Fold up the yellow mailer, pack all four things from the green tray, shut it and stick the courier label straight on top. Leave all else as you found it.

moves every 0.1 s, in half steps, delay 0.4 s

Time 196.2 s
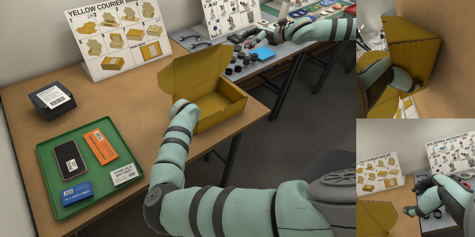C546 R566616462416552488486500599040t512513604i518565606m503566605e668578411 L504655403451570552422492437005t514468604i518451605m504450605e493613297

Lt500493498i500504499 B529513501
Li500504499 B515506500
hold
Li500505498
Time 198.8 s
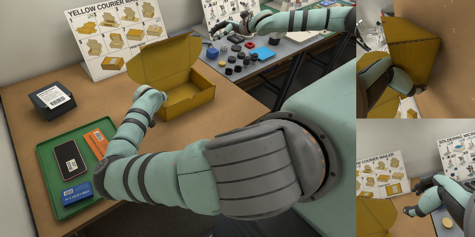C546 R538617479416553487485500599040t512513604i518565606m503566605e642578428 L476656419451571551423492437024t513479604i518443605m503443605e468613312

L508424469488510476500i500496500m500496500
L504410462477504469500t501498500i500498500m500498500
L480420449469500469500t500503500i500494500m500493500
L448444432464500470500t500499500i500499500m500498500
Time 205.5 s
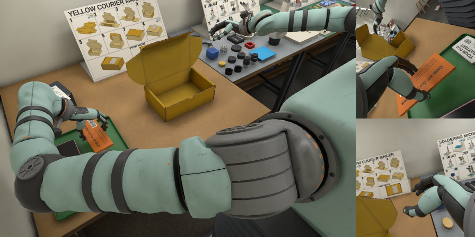C546 R538617479416553487485500599040t512513604i518565606m503566605e642578428 L435642370500600500421500439053t512495605i517430605m503429605e450586295

hold
L511466505500488500500
L522438512500476500500t502483499
L533452517500464500500
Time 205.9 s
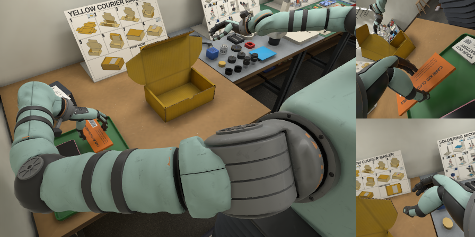C546 R538617479416553487485500599040t512513604i518565606m503566605e642578428 L435642370500600500421500439053t512495605i518430605m503429605e450586295

L541478523500452500500
L542492528500448500500
L542496528500448500500
L544496528502446501500
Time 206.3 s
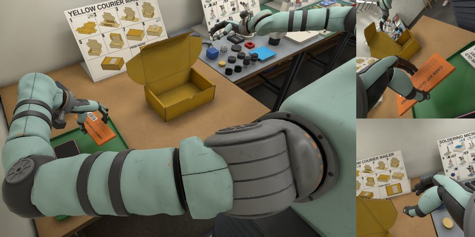C546 R538617479416553487485500599040t512513604i518565606m503566605e642578428 L438634372500600500429500430053t512495605i518430605m503429605e448583292

L550496532502446501500
L554496537502448501500
L561496545502448501500
L572496556501450498500
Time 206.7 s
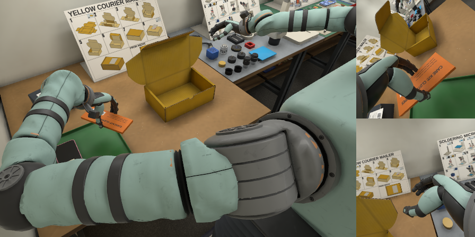C546 R538617479416553487485500599040t512513604i518565606m503566605e642578428 L446633377500600499457499410053t513495605i518430605m503429605e448579287

L581496569501454498500
L581498575502460501500
L583498578501468502500
L584498580501472502500
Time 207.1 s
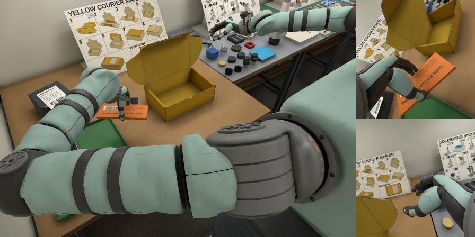C546 R538617479416553487485500599040t512513604i518565606m503566605e642578428 L460633387500600499501499400053t513495605i518430605m503429605e447577290

L585498578500472500500
L583500578500472500500
L581502577499474502500
L578512572499474502500
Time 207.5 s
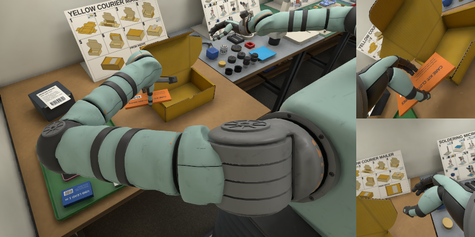C546 R538617479416553487485500599040t512513604i518565606m503566605e642578428 L478633404500600500529499404053t513495605i518430605m503430605e452584311

L568528563502478501500
L541550540502486501500e561520545
L512570516
L499576504
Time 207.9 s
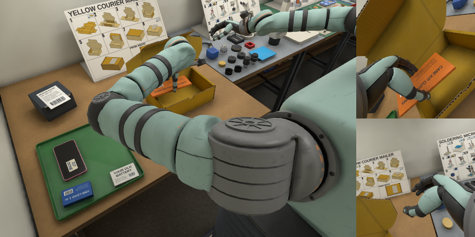C546 R538617479416553487485500599040t512513604i518565606m503566605e642578428 L496634422500600499548499412053t513495605i518430605m503430605e466588335

L496572499
L497560497
L499546498
L501522498
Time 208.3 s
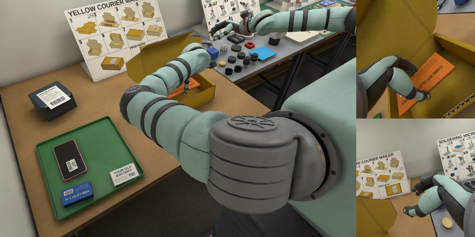C546 R538617479416553487485500599040t512513604i518565606m503566605e642578428 L503646431500600500556500417053t513495605i518430605m503430605e479592345

hold
L497498495
hold
hold
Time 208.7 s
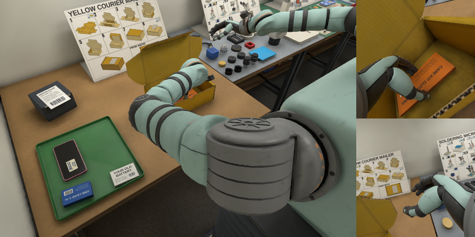C546 R538617479416553487485500599040t512513604i518565606m503566605e642578428 L503659431500600500555500417053t513495605i518430605m503430605e483599345

Lt500483499
L499496496
hold
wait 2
Lt500491500i500506500m500503500
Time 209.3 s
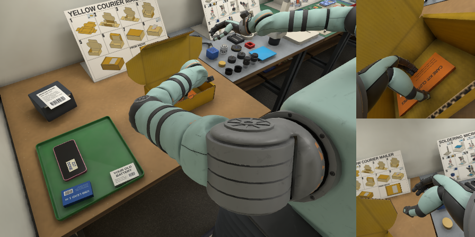C546 R538617479416553487485500599040t512513604i518565606m503566605e642578428 L503659431500600500555500417053t513495605i518430605m503430605e483599345

Lt501500500i500501500m500501500
Lt500501500i500499500m500499500
Lt500501500i500498500m500498500
Lt500501500i500497500m500497500
Lt500502500i500497500m500497500
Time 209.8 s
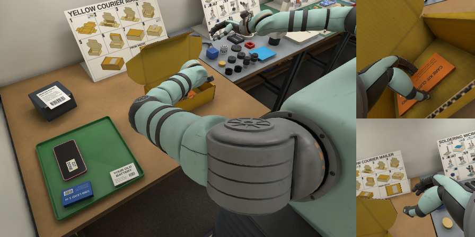C546 R538617479416553487485500599040t512513604i518565606m503566605e642578428 L503659431500600500555500417054t512496605i518430605m503429605e483599345

hold
Lt500501500i500497500m500497500
L499480496t500499500
L499450496i500498500
L502420494500498500500e480464505
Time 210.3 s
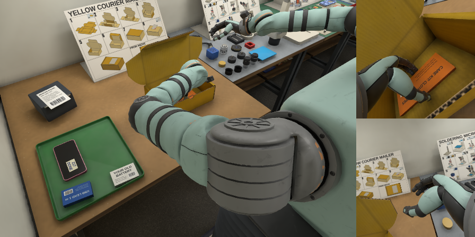C546 R538617479416553487485500599040t512513604i518565606m503566605e642578428 L503659431500600500555500417060t513499605i518426605m503426605e483599345

L503396490e474452505
L482400473500494500500t500502500i500497500m500497500e463458490
L449428443500482500500e445472465
L422458419498474499500t500505500i500495500m500494500
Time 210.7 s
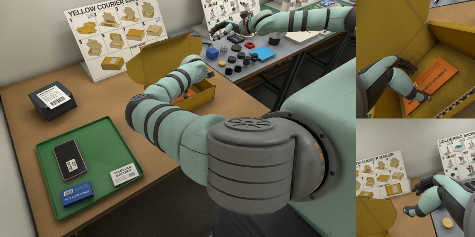C546 R538617479416553487485500599040t512513604i518565606m503566605e642578428 L503652430500600500556500417062t513498605i518424605m503424605e481597344

L408482410498470499500i500496500
L404492409498466499500t500505500i500495500m500495500
L405496407498466499500t500504500i500496500m500496500
L403496406498466499500t500505499i500496499m500495499
